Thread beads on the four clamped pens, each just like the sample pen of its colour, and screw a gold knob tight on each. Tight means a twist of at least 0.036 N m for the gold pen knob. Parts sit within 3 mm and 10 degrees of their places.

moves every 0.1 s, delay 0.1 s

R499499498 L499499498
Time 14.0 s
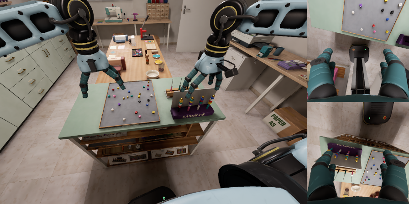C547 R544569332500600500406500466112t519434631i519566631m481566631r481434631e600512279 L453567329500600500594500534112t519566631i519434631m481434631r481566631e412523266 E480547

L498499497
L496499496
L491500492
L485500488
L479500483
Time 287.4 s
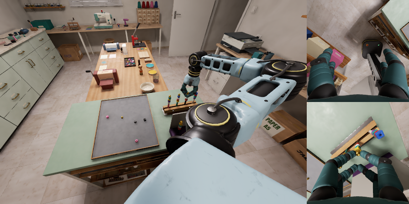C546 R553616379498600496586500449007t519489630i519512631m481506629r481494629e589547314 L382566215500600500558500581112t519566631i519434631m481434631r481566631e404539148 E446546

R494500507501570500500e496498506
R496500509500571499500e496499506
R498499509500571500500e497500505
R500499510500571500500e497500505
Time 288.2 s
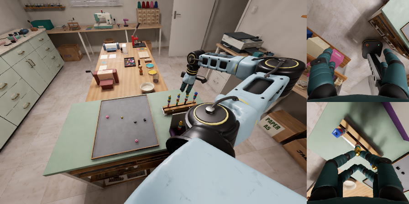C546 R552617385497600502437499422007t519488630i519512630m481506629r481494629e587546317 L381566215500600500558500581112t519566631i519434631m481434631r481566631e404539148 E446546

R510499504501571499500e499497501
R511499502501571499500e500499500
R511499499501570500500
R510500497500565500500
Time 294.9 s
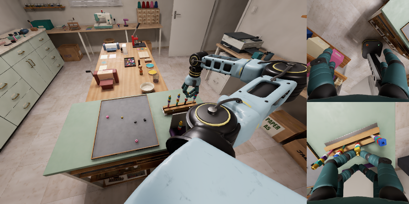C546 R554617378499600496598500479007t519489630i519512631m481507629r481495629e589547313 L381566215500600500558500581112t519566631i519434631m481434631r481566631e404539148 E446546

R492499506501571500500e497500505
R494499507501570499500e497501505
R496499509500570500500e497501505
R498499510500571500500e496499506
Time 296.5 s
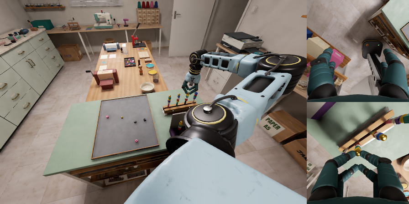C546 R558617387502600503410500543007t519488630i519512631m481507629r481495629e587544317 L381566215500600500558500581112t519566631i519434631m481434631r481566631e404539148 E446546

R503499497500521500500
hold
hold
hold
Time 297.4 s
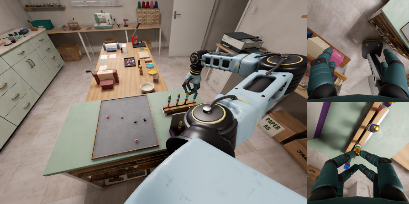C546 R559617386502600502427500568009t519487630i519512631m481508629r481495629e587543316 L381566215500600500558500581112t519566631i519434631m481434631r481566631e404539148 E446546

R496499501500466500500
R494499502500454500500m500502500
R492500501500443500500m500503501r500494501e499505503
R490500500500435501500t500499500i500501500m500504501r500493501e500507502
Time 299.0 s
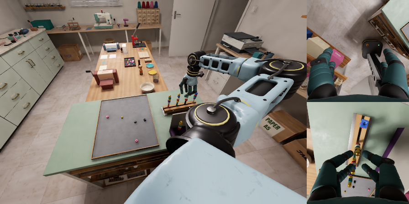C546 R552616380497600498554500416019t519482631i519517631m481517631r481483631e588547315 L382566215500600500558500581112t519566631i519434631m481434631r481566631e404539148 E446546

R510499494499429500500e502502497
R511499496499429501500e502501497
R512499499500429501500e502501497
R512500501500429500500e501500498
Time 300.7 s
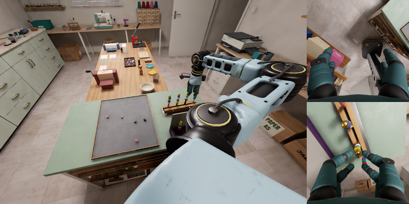C546 R560616382504600499514500599018t519483631i519517631m481517631r481483631e589548314 L381566215500600500558500581112t519566631i519434631m481434631r481566631e404539148 E446546

R500500499t500506500i500496500m500496500r500505500
R500500499t500499500i500496500m500496500r500504500
Rt500499500i500496500m500496500r500504500
Ri500501500m500496500r500504500
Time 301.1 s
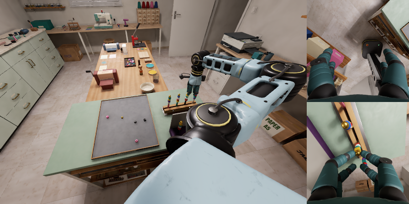C546 R560617382504600499514500599011t519486631i519513631m481512631r481489631e589548314 L381566215500600500558500581112t519566631i519434631m481434631r481566631e404539148 E446546

Ri500501500m500496500r500504500
Rm500496500r500504500
Rm500496500r500504500
R501499498500501500500t500503499i500496499m500498499r500502499
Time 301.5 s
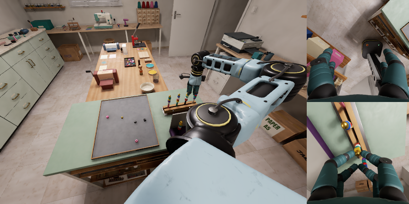C546 R560617382504600499514500599012t519486631i519514631m481508631r481493631e589548314 L381566215500600500558500581112t519566631i519434631m481434631r481566631e404539148 E446546

R500499497500508500500t500508497i500488495m500490495r500510495
R500499496500518500500t500513494i500481491m500483490r500517490
R499499494500532500500t500513494i500479489m500481489r500519489e501500498
R498499492501544500500i500480490e502502497
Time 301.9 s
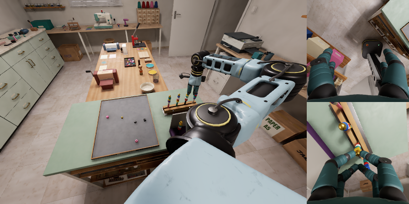C546 R560617381504600498527501596007t519489630i519511630m481506630r481495630e589548314 L381566215500600500558500581112t519566631i519434631m481434631r481566631e404539148 E446546

R496499491501554500500m500482490
R494499492501561500500
R492499492500565500500
R491499494500567500500e500500500
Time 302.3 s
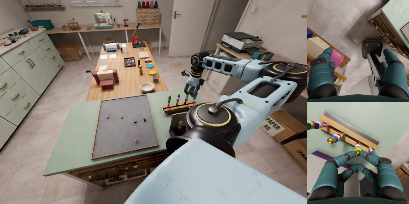C546 R558617379503600497580500559007t519489630i519511630m481506630r481495630e590548313 L381566215500600500558500581112t519566631i519434631m481434631r481566631e404539148 E446546

R490499496500568500500e500501500
R489499498500568500500e499501502
R489499500500567500500e498499503
R490499502500567500500e497499505
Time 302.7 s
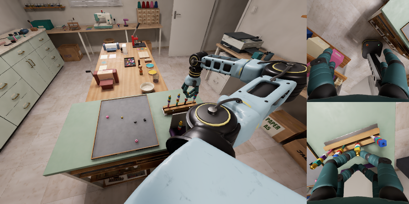C546 R555617378500600496598499482007t519489630i519511630m481506630r481495630e589547313 L381566215500600500558500581112t519566631i519434631m481434631r481566631e404539148 E446546

R491499504501567500500e497500505
R492499506501568500500e497499505
R494499508501568500500e497500505
R496499509500567500500
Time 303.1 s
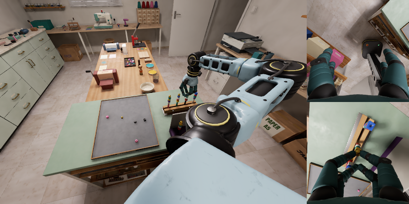C546 R551617380497600498554500416007t519489630i519511630m481506630r481495630e588547315 L381566215500600500558500581112t519566631i519434631m481434631r481566631e404539148 E446546

R498499509500567500500
R500499509500567500500
R502499509501567500500e498499503
R504499509501567500500e498500503
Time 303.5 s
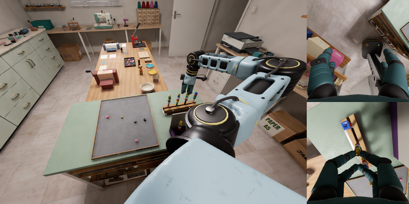C546 R551617384497600500475499403006t519489630i519511630m481506630r481495630e587546317 L381566215500600500558500581112t519566631i519434631m481434631r481566631e404539148 E446546

R506498508501568500500e498499503
R508499506500568500500e498499503
R509499504500568500500e499498501
R510499502500566499500e500497499
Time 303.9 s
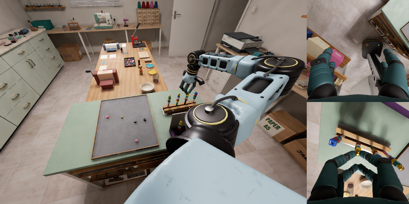C546 R553617387498600503412500452006t519489630i519511630m481506630r481495630e586546318 L381566215500600500558500581112t519566631i519434631m481434631r481566631e404539148 E446546

R510499500500562499500e500497499
R509499499500556500500e500498500
R507499498500545500500
R505499498500534500500
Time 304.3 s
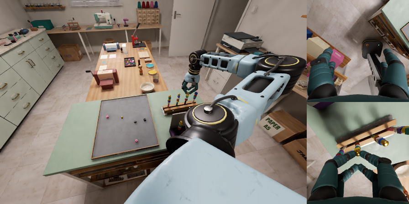C546 R556617387501600503403500523006t518489630i519511630m481506630r481495630e586545317 L381566215500600500558500581112t519566631i519434631m481434631r481566631e404539148 E446546

R503499498500520500500
R502499499500510500500
hold
R500499499
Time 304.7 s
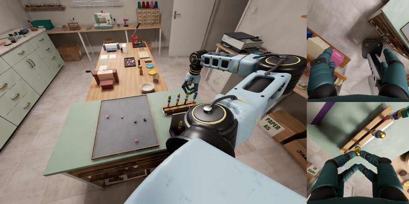C546 R558617387501600502411500545006t518489630i519511630m481506630r481495630e586544317 L381566215500600500558500581112t519566631i519434631m481434631r481566631e404539148 E446546

hold
Rt500509496i500485493m500486493r500514493
R500498499t500503499i500495498m500495498r500505498
R500496499t500499500i500501500m500501500r500499500
R500490499t500497500i500503500m500503500r500497500
R498483499500499500500t500496500i500505500m500505500r500495500
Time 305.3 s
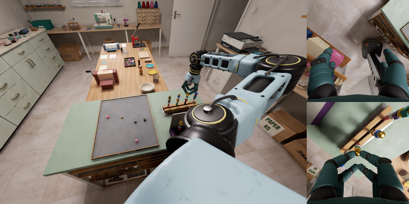C546 R557617387501600502411500545009t518487630i519512630m481507630r481494630e586544317 L381566215500600500558500581112t519566631i519434631m481434631r481566631e404539148 E446546

R489477501500495500500t500493500i500506500m500510500r500489500
R475477504500489500500t500496501m500509501
R455487505500480500500m500507501r500492501
R439499505500473500500
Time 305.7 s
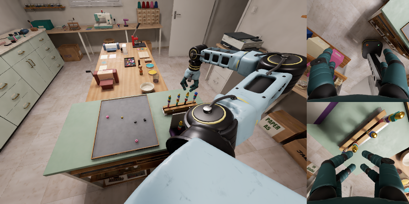C546 R554610388501600503409500540021t518481631i519517630m481515631r481485630e586544318 L381566215500600500558500581112t519566631i519434631m481434631r481566631e404539148 E446546

R429509501500468500500i500501500
R426514496501466500500i500501501
R426516490501465501500m500501500r500499500
R426517486500465501500
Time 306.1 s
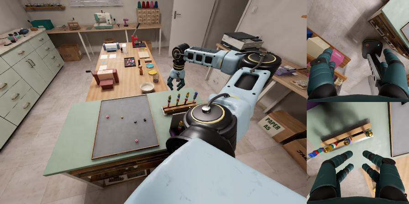C546 R531612389501600503400501506022t518481631i519519631m481518631r481481631e578547328 L382566215500600500558500581112t519566631i519434631m481434631r481566631e404539148 E446546

R427519483500465501500
R428520481500465501500
R429521478500466501500
R430521476500466501500
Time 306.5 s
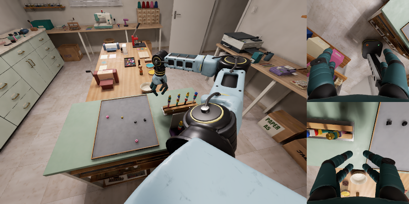C546 R505618384500600503407501464023t518481631i519519631m481519631r481481631e567554337 L382566215500600500558500581112t519566631i519434631m481434631r481566631e404539148 E446546

R431522475500466501500e455521519
R432523474500466501500
R433523473501466501500
R433523471501466501500
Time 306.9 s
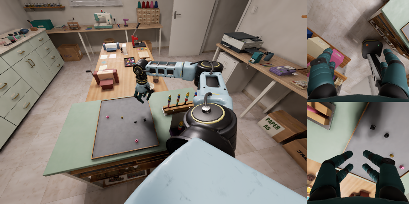C546 R480626376498600501429500429023t518481631i519519631m481519631r481481631e551562344 L382566215500600500558500581112t519566631i519434631m481434631r481566631e405539148 E446546

R433524471500466501500
R435525471500467501500
R442526474501471501500
R452527478501476501500
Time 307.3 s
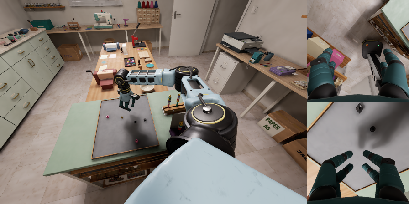C546 R457635366498600500464499407022t518481631i519519631m481519631r481481631e532569347 L382566215500600500558500581112t519566631i519434631m481434631r481566631e405539148 E446546

R468525485501484501500
R482522491500490501500
R493514496
hold
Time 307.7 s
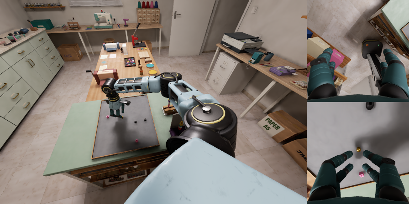C546 R443644360497600500487500401022t518481631i519519631m481519631r481481631e519574344 L382566215500600500558500581112t519566631i519434631m481434631r481566631e405539148 E446546

hold
hold
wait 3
R502500501
hold
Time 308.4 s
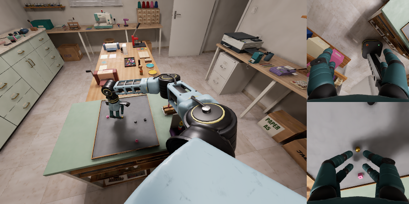C546 R442646360497600500488499401022t518481631i519519631m481519631r481481631e518575344 L382566215500600500558500581112t519566631i519434631m481434631r481566631e405539148 E446546

hold
hold
hold
R501501498
R501503498
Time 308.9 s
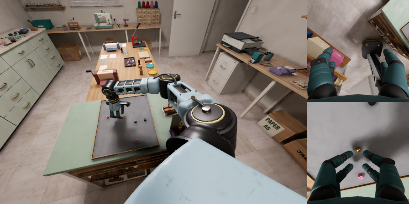C546 R443646360497600500488499401022t518481631i519519631m481519631r481481631e518575344 L382566215500600500558500581112t519566631i519434631m481434631r481566631e405539148 E446546

R501506498
R501506499
R501506499
R501504499
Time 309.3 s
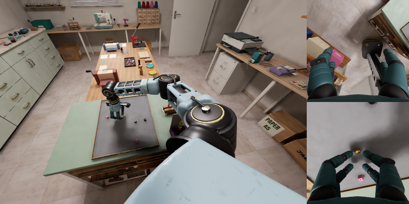C546 R443648360497600500488499401022t518481631i519519631m481519631r481481631e518576344 L382566215500600500558500581112t519566631i519434631m481434631r481566631e405539148 E446546

R501503499
R501503499
R501503500
R501503500
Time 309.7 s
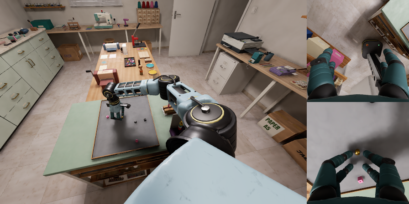C546 R443649359497600500488499401022t518481631i519519631m481519631r481481631e518576344 L382566215500600500558500581112t519566631i519434631m481434631r481566631e405539148 E446546

R501503500
R501503500
R501499499
hold
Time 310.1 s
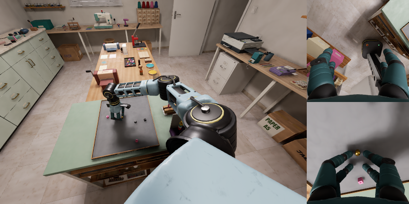C546 R443650360497600500488499401022t518481631i519519631m481519631r481481631e517577344 L382566215500600500558500581112t519566631i519434631m481434631r481566631e405539148 E446546

Rt501500500
hold
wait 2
R501499500501500500500t500504500i500496500m500496500r500504500
Rt499505500i500494500m500495500r500505500
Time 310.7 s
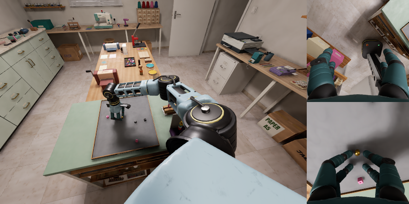C546 R443650359497600500488499401022t519481631i519519631m481519631r481481631e517577343 L382566215500600500558500581112t519566631i519434631m481434631r481566631e405539148 E446546

Rt499505500i500494500m500495500r500505500
R501500500t500505500i500494500m500495500r500505500
Rt500505500i500494500m500495500r500505500
Rt500501500i500499500m500495500r500505500
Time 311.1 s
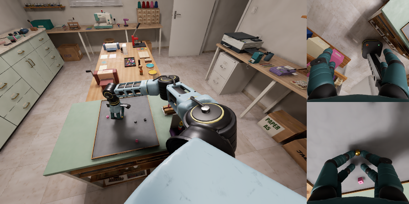C546 R443650359497600501488500401011t518487631i519513632m481514631r481486631e517577343 L382566215500600500558500581112t519566631i519434631m481434631r481566631e405539148 E446546

Ri500499499m500495500r500505500
Rm500495500r500505500
Rm500495500r500505500
Rt500504498i500493498m500496498r500504498
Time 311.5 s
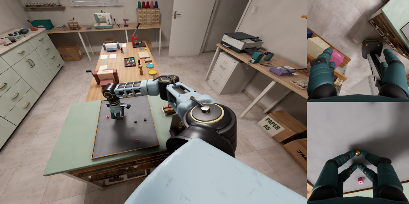C546 R443650360497600501488500401010t518487632i519513632m481508631r481492631e517577343 L382566215500600500558500581112t519566631i519434631m481434631r481566631e405539148 E446546

Rt500507497i500489496m500493496r500507496
hold
Rt500506498
hold
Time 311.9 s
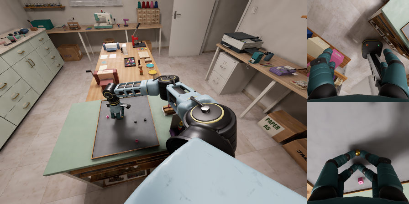C546 R443650360497600501488500401008t518488631i519512631m481506630r481494630e517577343 L382566215500600500558500581112t519566631i519434631m481434631r481566631e405539148 E446546

hold
R501491500
R503482500500499501500
R511470501500495501500
R522463502500489500500
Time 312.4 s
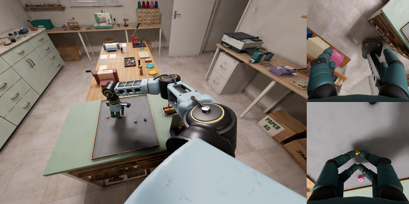C546 R443646360496600501489500401008t518488631i519512631m481506630r481494630e518576344 L382566215500600500558500581112t519566631i519434631m481434631r481566631e405539148 E446546

R540460506500481500500
R555461508500473499500
R565463510500469499500
R569464511499466499500
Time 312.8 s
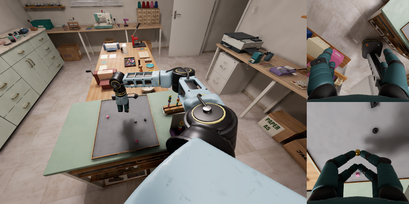C546 R457633362496600501513501401008t518488631i519512631m481506630r481494630e532569347 L382566215500600500558500581112t519566631i519434631m481434631r481566631e405539148 E446546

R570466511499465499500
R571468511499465499500
R572470510499465499500
R573472511499465499500
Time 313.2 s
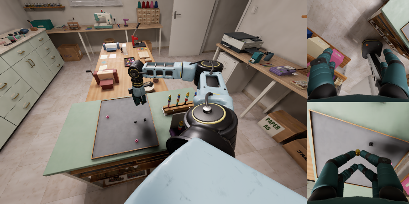C546 R481621366496600499552502414008t518488631i519512631m481506630r481494630e553560344 L382566215500600500558500581112t519566631i519434631m481434631r481566631e405539148 E446546

R574474511499464499500
R575477511500463499500
R576479511500463499500
R576482511500462499500e536484465
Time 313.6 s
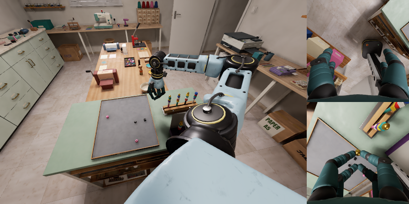C546 R506613370497600498583501444008t518488631i519512631m481506630r481494630e572551334 L382566215500600500558500581112t519566631i519434631m481434631r481566631e405539148 E446546

R576485511500462499500e531487465
R576489512500462499500e527491466
R577492511500463499500e522493469
R578495512500462499500
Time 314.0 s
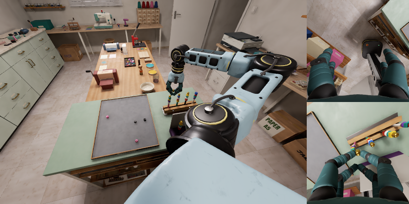C546 R533608375498600497599501487008t518488631i519512631m481506630r481494630e584546321 L382566215500600500558500581112t519566631i519434631m481434631r481566631e404539148 E446546

R577499511500462499500
R575502511500463499500
R569505510500466499500
R560508509501471499500
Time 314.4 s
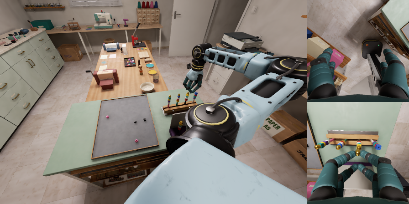C546 R559608379500600497595501531008t518488631i519512631m481506630r481494630e590544312 L381566215500600500558500581112t519566631i519434631m481434631r481566631e404539148 E446546

R544511506501478499500
R528513503501486499500
R514509501
R506504500500497499500
